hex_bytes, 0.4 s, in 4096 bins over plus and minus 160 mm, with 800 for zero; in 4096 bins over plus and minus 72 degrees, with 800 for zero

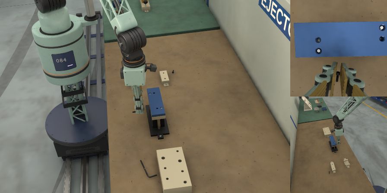R -98 1019 1195, 1 100 -1, -5 -1 -100, 8. Base. Camera 1944, -5 62 78, 100 7 0

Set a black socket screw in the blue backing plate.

80D8026608658A77B4FFF800800800
